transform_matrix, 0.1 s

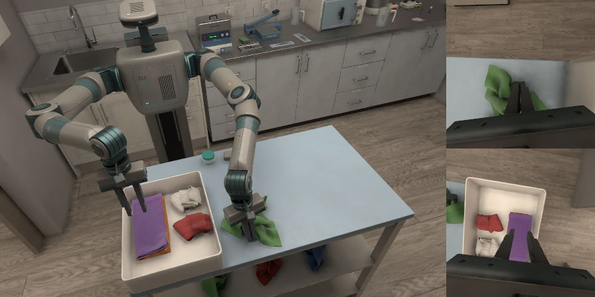R 754 -139 1052, 8 0 -100, 0 -100 0, 35. L 842 204 860, 14 9 -99, 18 -98 -7, 4. Base. Camera 1363 34 1761, -74 15 -66, 26 96 -7
right matrix: 0.996 -0.003 0.084 0.754 -0.004 -1.000 0.004 -0.139 0.084 -0.004 -0.996 1.052; gripper: 0.035
left matrix: 0.973 0.183 0.141 0.842 0.171 -0.981 0.093 0.204 0.156 -0.067 -0.986 0.860; gripper: 0.004
base: 0.000 0.000 0.000

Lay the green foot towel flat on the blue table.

right matrix: 0.997 -0.003 0.083 0.754 -0.004 -1.000 0.003 -0.139 0.083 -0.003 -0.997 1.052
left matrix: 0.973 0.183 0.140 0.842 0.171 -0.981 0.094 0.206 0.154 -0.068 -0.986 0.857; gripper: 0.006
